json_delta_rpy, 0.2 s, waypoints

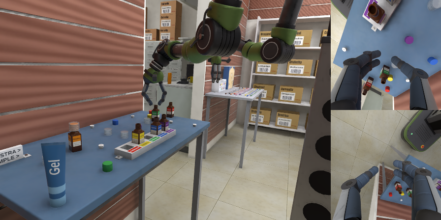R 501 -375 998, -5 5 -100, -70 71 7, 33, tips 0 -25 146, 12 24 146, -12 24 146. L 537 72 911, -7 -6 -100, 71 69 -9, 23, tips 0 21 145, 12 -19 146, -12 -20 147. Base. Camera -155 765 1091, 66 -72 -22, -74 -68 4

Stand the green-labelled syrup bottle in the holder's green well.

{"right": {"position": {"x": -0.1, "y": 0.2, "z": 0.0}, "thumb": {"thumb_x": 0.0, "thumb_y": -0.3, "thumb_z": 0.1}, "index": {"index_x": 0.0, "index_y": 0.4, "index_z": 0.1}, "middle": {"middle_x": 0.0, "middle_y": 0.4, "middle_z": 0.1}}, "left": {"position": {"x": 43.6, "y": -43.5, "z": 1.2}, "rotation": {"roll": -0.3, "pitch": -0.3, "yaw": -6.0}, "thumb": {"thumb_x": 0.0, "thumb_y": -0.2, "thumb_z": -0.5}, "index": {"index_x": 0.0, "index_y": -0.1, "index_z": -0.1}, "middle": {"middle_x": 0.0, "middle_y": 0.1, "middle_z": 0.1}}, "base": {"forward": -0.1, "left": 0.0, "turn_left": 0.0}}
